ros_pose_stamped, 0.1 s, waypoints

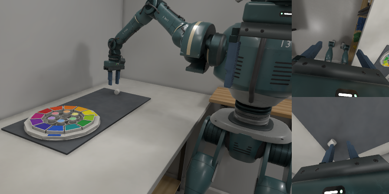R -92 -712 866, 3 1 -100, 98 -17 3, 39. L 478 51 1126, 0 0 -100, 0 -100 0, 110. Base. Camera 874 62 1215, -82 -48 -32, -52 85 7
right_pose: {position: {x: -0.0922, y: -0.7120, z: 0.8661}, orientation: {x: 0.765, y: 0.643, z: 0.013, w: 0.007}}
right_gripper: {position: 0.0390}
left_pose: {position: {x: 0.4776, y: 0.0512, z: 1.1263}, orientation: {x: 1.000, y: 0.000, z: 0.000, w: 0.000}}
left_gripper: {position: 0.1100}
base: {forward: 0.0000, left: 0.0000, turn_left: 0.000}

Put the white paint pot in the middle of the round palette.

right_pose: {position: {x: -0.1128, y: -0.7210, z: 0.8613}, orientation: {x: 0.642, y: 0.767, z: 0.010, w: 0.001}}
right_gripper: {position: 0.0398}
left_pose: {position: {x: 0.4778, y: 0.0513, z: 1.1253}, orientation: {x: 1.000, y: 0.000, z: 0.000, w: 0.000}}
base: {forward: -0.0002, left: -0.0002, turn_left: 0.000}
